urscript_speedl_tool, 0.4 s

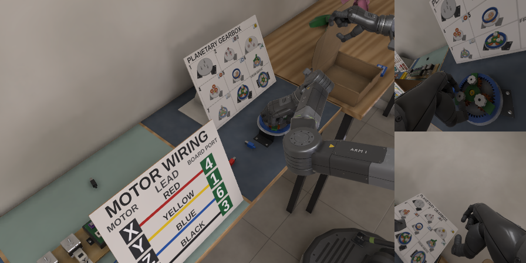R 452 614 1066, -64 67 37, -65 -73 21, 20, tips 17 23 107, 17 71 108, 7 44 74, -10 41 66, -21 39 59. L 277 883 895, 1 100 -1, 99 -1 -10, 14, tips 17 -26 107, 17 -68 108, 6 -43 74, -10 -40 66, -21 -39 60. Base. Camera 958, 0 72 70, 100 0 0

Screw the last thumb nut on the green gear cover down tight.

speedl(in_tool([0.000, 0.000, 0.000, 0.00, 0.00, 0.00]), a=5) # right
rq_move(202) # right
set_thumb([0.000, 0.000, 0.000]) # right
set_index([0.000, 0.000, 0.000]) # right
set_middle([0.000, 0.000, 0.000]) # right
set_ring([0.000, 0.000, 0.000]) # right
set_little([0.000, 0.000, 0.000]) # right
speedl(in_tool([0.000, -0.002, 0.000, 0.00, 0.00, 0.00]), a=5) # left
rq_move(255) # left
set_thumb([0.003, -0.033, -0.012]) # left
set_index([0.006, 0.037, -0.016]) # left
set_middle([0.000, 0.000, -0.009]) # left
set_ring([0.000, 0.000, -0.006]) # left
set_little([-0.002, 0.000, -0.005]) # left
set_base([0.000, 0.000, 0.000])
